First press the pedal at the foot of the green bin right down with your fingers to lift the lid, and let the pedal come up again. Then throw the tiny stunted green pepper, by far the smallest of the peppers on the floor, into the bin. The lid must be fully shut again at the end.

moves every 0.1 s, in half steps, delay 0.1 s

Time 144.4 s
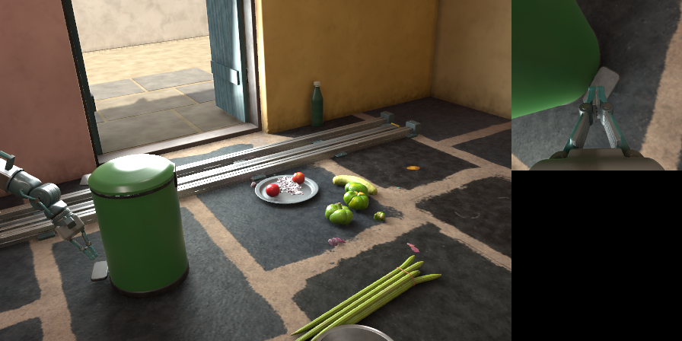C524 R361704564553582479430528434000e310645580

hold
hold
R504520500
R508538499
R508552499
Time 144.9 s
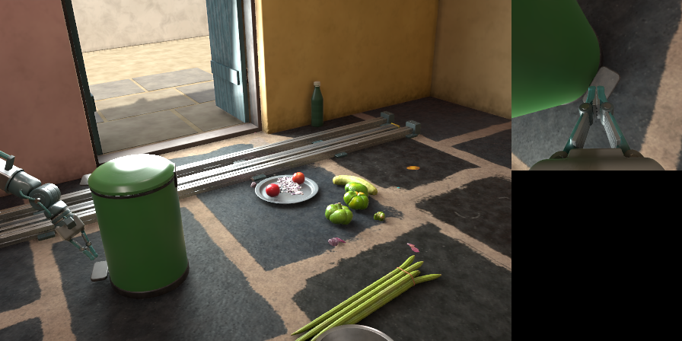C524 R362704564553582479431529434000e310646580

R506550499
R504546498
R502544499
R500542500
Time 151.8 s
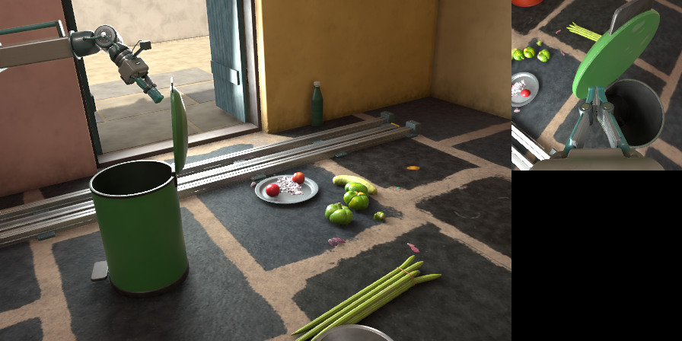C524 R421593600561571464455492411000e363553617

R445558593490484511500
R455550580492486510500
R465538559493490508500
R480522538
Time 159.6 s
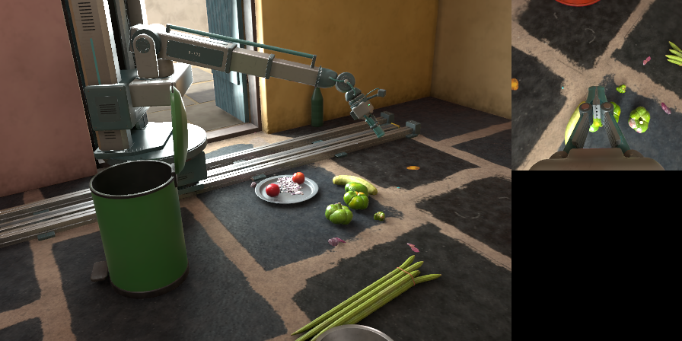C524 R605659670553578467455492411000e551609693

R462598405509512500540
R465600408509510500540
R471604410509510500535
R478610418507510501500
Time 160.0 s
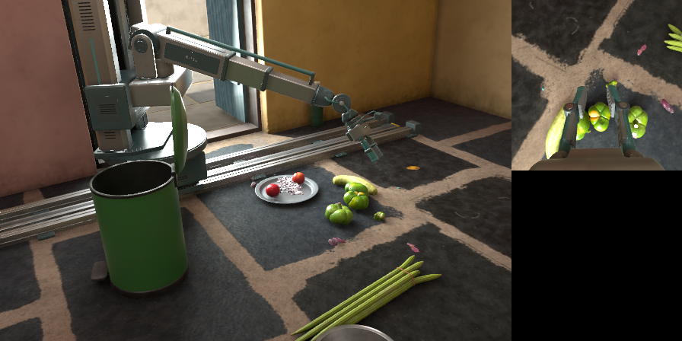C524 R599675655551580468450497413041e547622679

R485610428505508502500
R494596448
R501576462
R505546482
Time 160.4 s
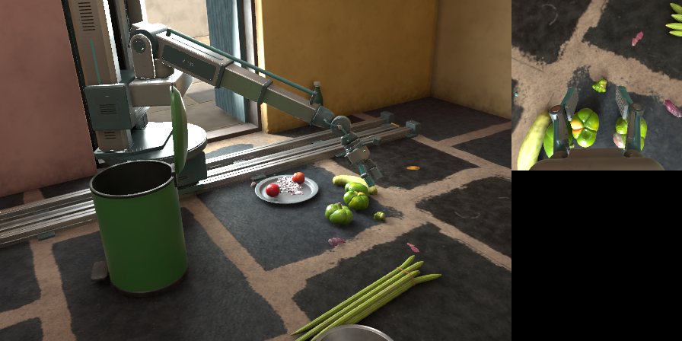C524 R596693642549581469446500416062e546637667

R503524492
hold
hold
hold
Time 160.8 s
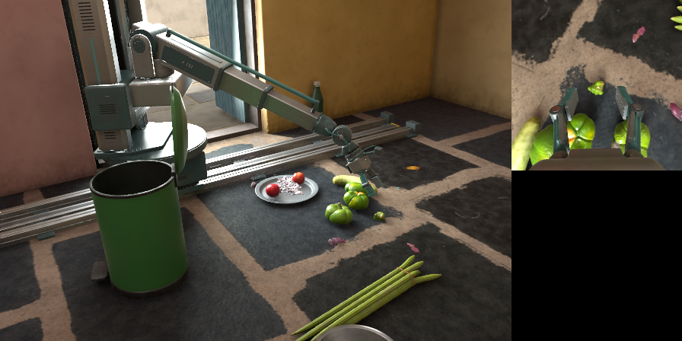C524 R597699640549582469446500416062e547642665

R505522498503500501500
R512548497
R517578494
R521592493
R519592494
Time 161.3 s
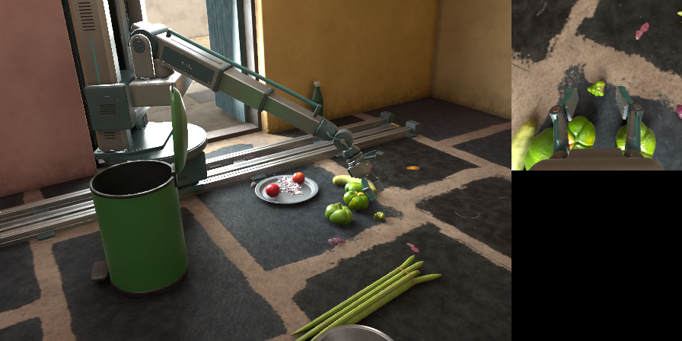C524 R598706639548582469446500416062e550651664

R516582493
R513572494
R510560493
R506542495
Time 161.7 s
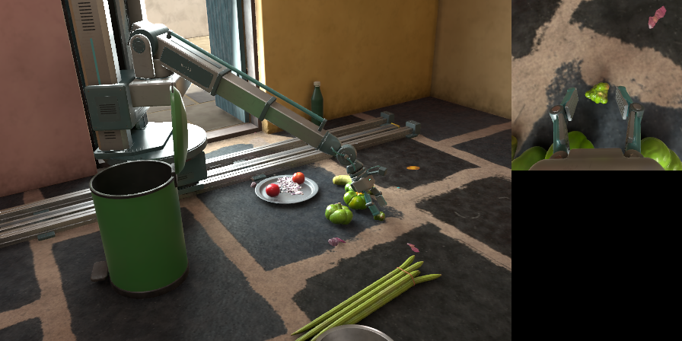C524 R601719638548582469446500416062e553660663

hold
hold
R500500500500500500468
hold
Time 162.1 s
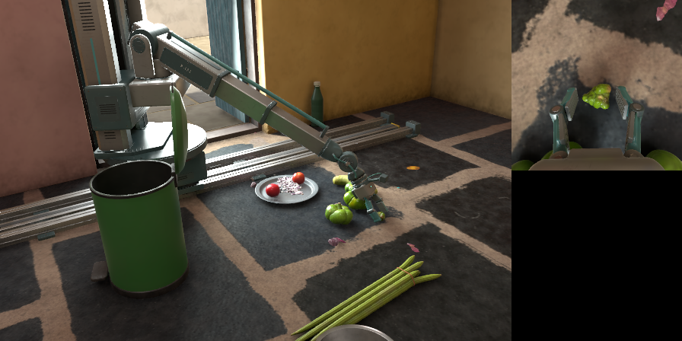C524 R602724638548582469446500416062e554665662

hold
hold
hold
hold
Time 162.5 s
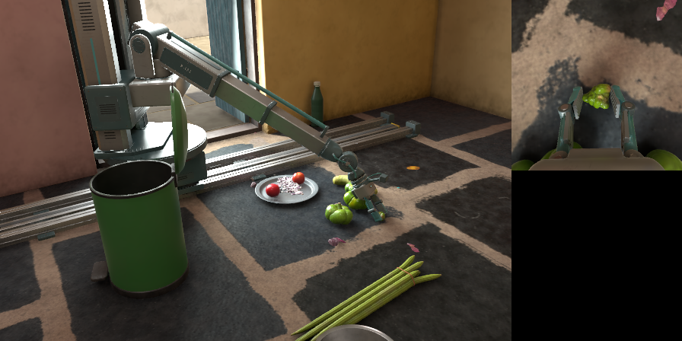C524 R602724638548582469446500416043e554665662

hold
hold
hold
hold
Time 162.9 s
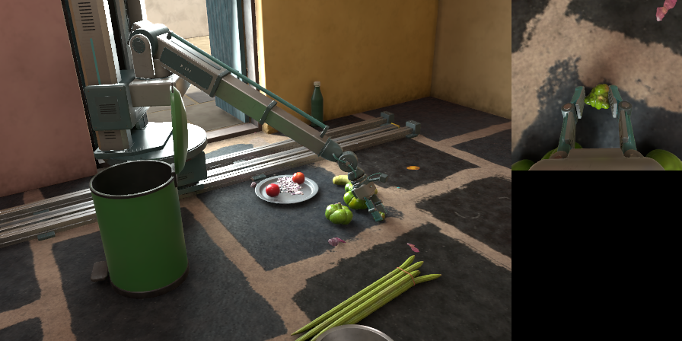C524 R602724638548582469446500416038e554665662

R495478498501502502500
R484454494503506501500
R465422481505510502500
R445404465507516501500
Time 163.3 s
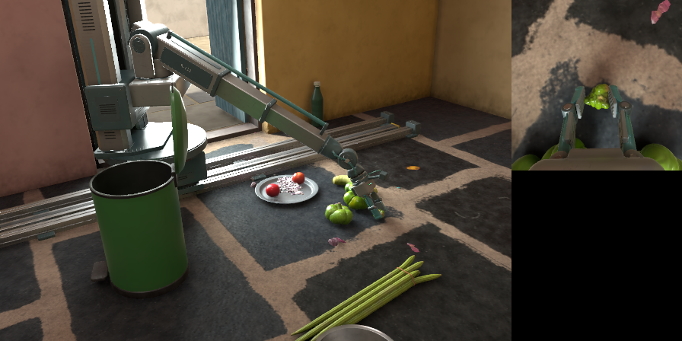C524 R600720637547583469445501417038e553662662

R430396450509518500500
R419394442509522500500
R411400434509522500500
R410404431509524500500
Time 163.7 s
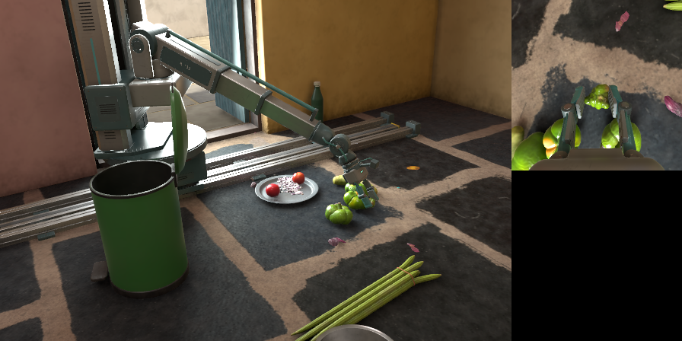C524 R589703629544584469436505423038e545647657

R406410428509524500500
R406412426509524500500
R405414424509522500500
R404414423507522501500
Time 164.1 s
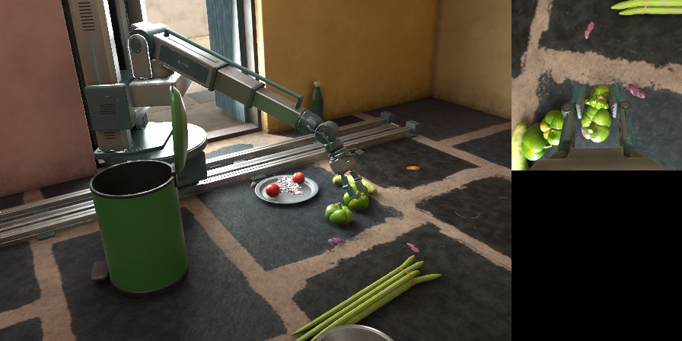C524 R572686616539586468426509434038e529628646

R402416423507522501500
R403418425506524499500
R401420426506524499500
R400420424504524500500
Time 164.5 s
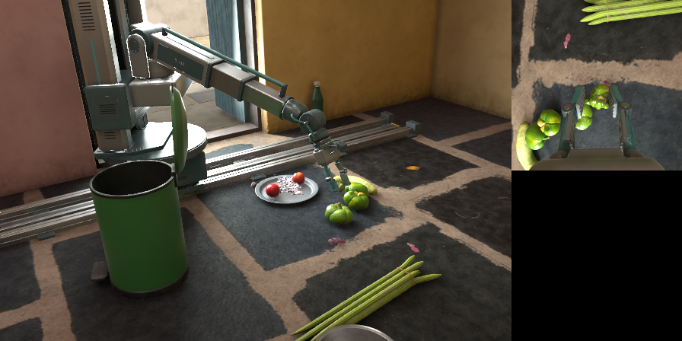C524 R558674606536587467419511443038e519618639

R399420422505524502500
R400420424505522502500
R398420425505522502500
R398420425504522500500
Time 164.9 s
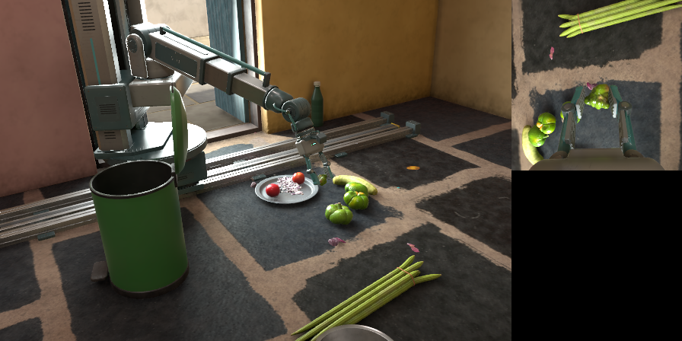C524 R539660592530589466411513455038e503603628

R398420425503524501500
R398420425503524501500
R400420424503522501500
R399420422503522501500
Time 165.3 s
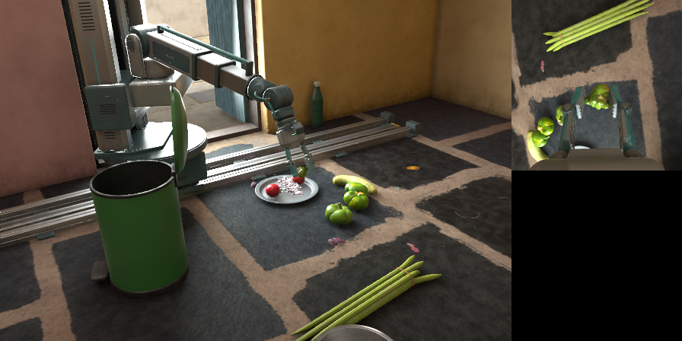C524 R525648582526590464407514466038e494595621

R401418422503522501500
R404418423501522502500
R404416423501522502500
R406416422501522502500
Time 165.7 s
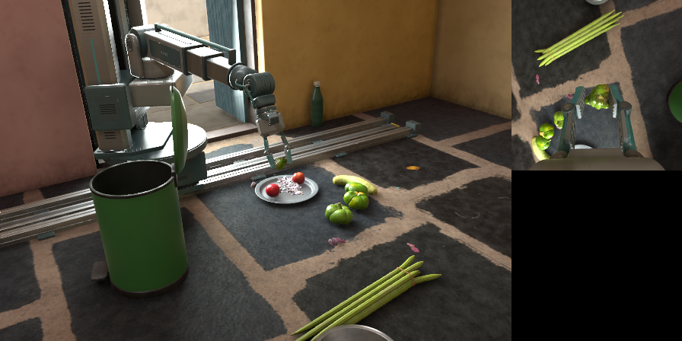C524 R508635569521590463403514478038e482583611

R408414421500522500500
R409414420500522500500
R409414420498520501500
R407414419499520503500
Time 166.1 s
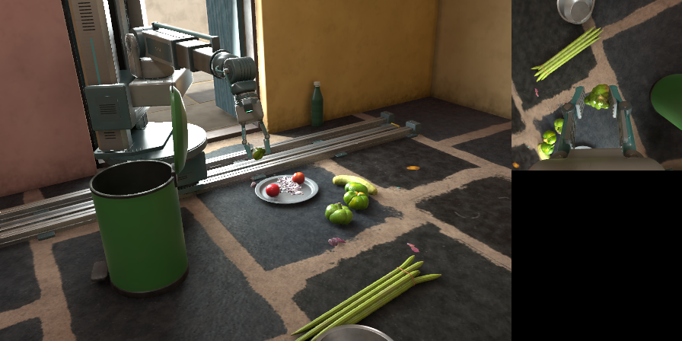C524 R493621557517590461402514490038e472571601

R405416420499520503500
R402418423498522501500
R397420426498522501500
R393424427498522501500
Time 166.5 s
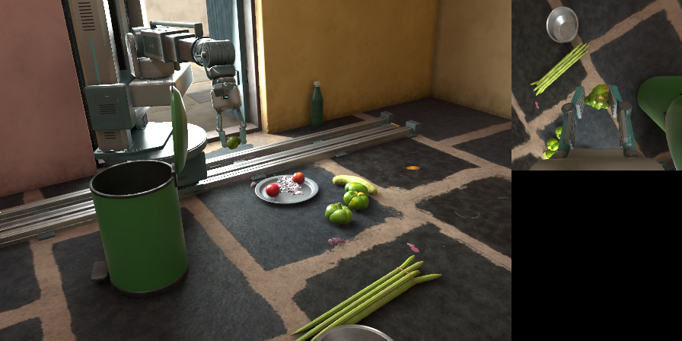C524 R478607544512590459401513501038e461559591

R386430433498520501500
R382438437496522502500
R373450445496522500500
R366460455496522500500
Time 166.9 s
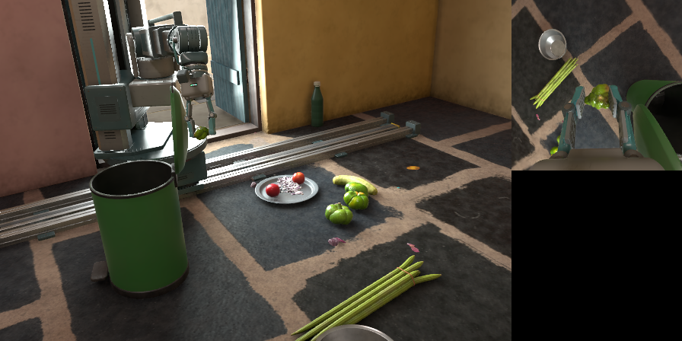C524 R459596533506590457402513513038e449549582

R358476467496522500500
R355492480496522500500
R355512495496522500500
R358528511496522500500
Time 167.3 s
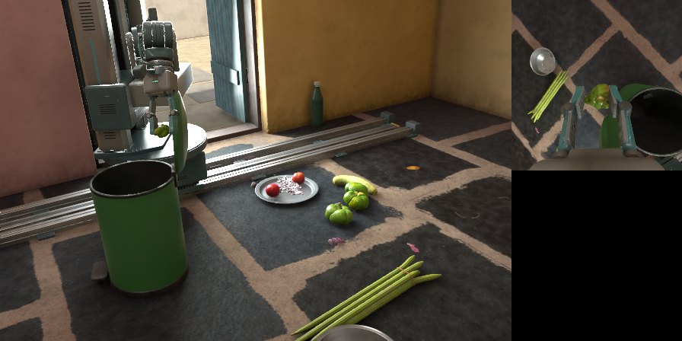C524 R436592528501589454404514524038e432546578

R368550528495520502500
R380566545495518502500
R397582559494514505500
R411592571494510507500
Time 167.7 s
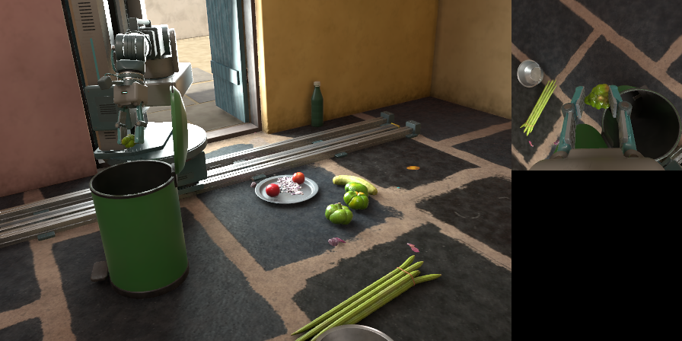C524 R415600533496587452407515534038e415552584

R428600578495506509500
R442606585495504509500
R454608588496502511500
R464610591495498513500
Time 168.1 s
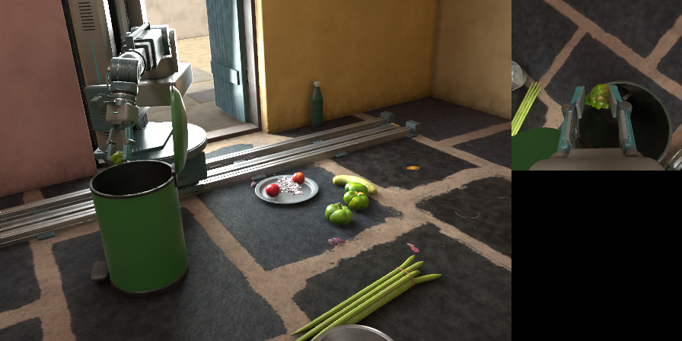C524 R403617546490585449408512537038e407566597

R476610592497494517500
R481606590497490517500
R489590577498490516500
R494570560499490513500
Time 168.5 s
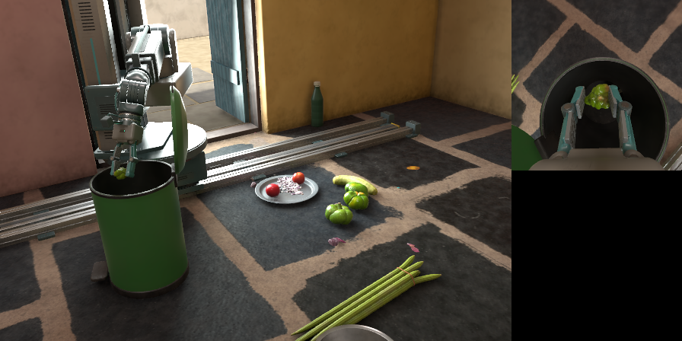C524 R399634560485583446406504534038e406582614

R498542536500494509500
R499520518
hold
hold
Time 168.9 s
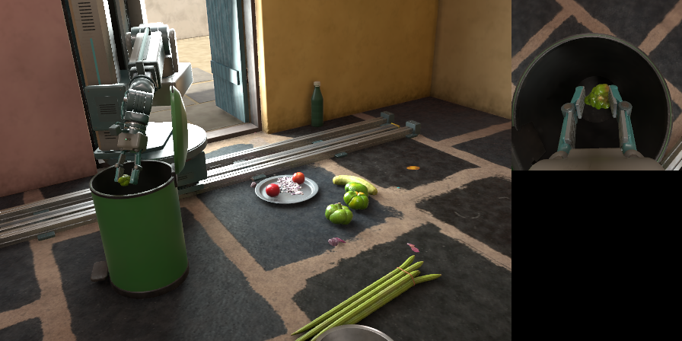C524 R398642566482582446405500531038e406590622

R500500500
hold
R500500500500500500521
hold
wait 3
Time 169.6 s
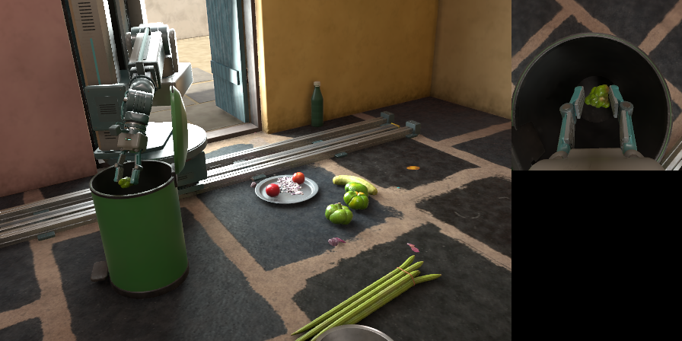C524 R398642566482582446405500531045e406590622

hold
hold
hold
hold
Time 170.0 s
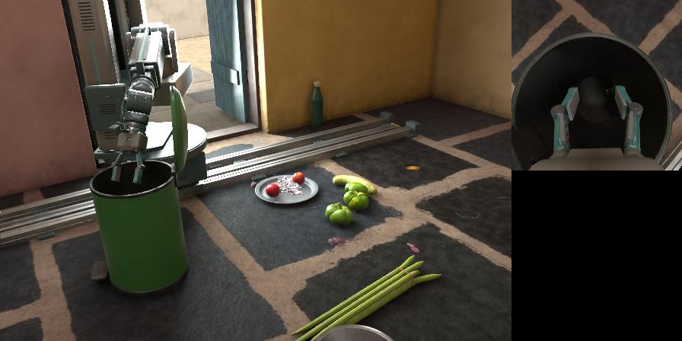C524 R398642566482582446405500531059e406590622

hold
hold
R506482489501502497460
R510462474500506496460
